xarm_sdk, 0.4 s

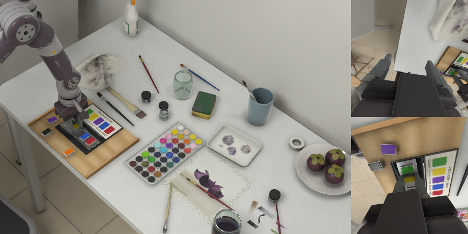R 374 -259 29, 0 0 -100, 99 -11 0, 29. L 477 26 147, 0 0 -100, 0 -100 0, 94. Base. Camera -373 -1198 1385, 54 39 -74, 62 -78 4
right.set_servo_cartesian([373.7, -259.3, 29.5, -179.9, -0.1, 83.8])
right.set_gripper_position(262)
left.set_servo_cartesian([476.6, 26.3, 147.0, -179.9, 0.1, 0.0])
left.set_gripper_position(850)
base.move(0.0, 0.0, 0.0)

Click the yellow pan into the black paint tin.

right.set_servo_cartesian([373.3, -258.5, 19.9, -179.9, 0.0, 83.8])
right.set_gripper_position(0)
left.set_servo_cartesian([476.3, 26.4, 147.1, -180.0, 0.1, 0.0])
